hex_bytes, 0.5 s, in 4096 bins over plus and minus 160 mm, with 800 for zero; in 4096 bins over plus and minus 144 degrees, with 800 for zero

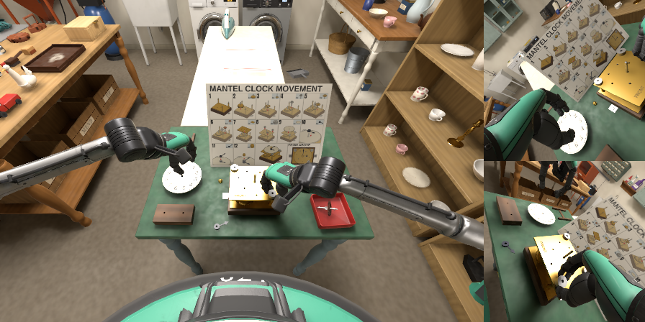R 90 519 291, 0 100 0, -59 0 81, 17, tips 14 30 124, 24 63 125, 6 63 125, -10 43 56, -22 42 51. L -162 457 351, 0 100 1, -34 0 -94, 34, tips 15 -22 125, 23 -71 126, 6 -71 125, -10 -40 66, -22 -39 59. Base. Head 0 52. Camera 1489, 0 78 62, 100 0 0

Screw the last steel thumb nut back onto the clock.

7E77FE8007FD804B27FA08008008008008008007FA7FF7F2800800800800800800800800800800800800A50800800800800800800800800800800800800800800800800800800800800
